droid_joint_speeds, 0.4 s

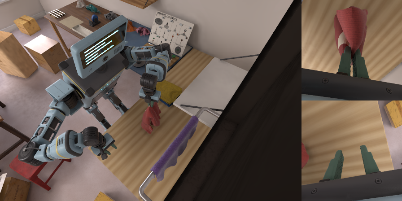R joints 121 67 -73 120 -84 90 -116, 466 -291 943, 17 17 -97, -17 -97 -20, 36. L joints 143 16 -86 87 -71 100 2, 496 33 1036, 1 0 -100, 95 31 1, 6. Torso joints 330. Base. Camera 862 -385 1854, -38 44 -81, 79 61 -4

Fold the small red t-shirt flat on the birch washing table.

[0.00, 0.00, 0.00, 0.00, 0.00, 0.00, 0.00, 0.68, 0.04, 0.09, -0.03, 0.06, 0.05, 0.00, 0.53, 0.94, 0.000, 0.000, 0.000, 0.000]
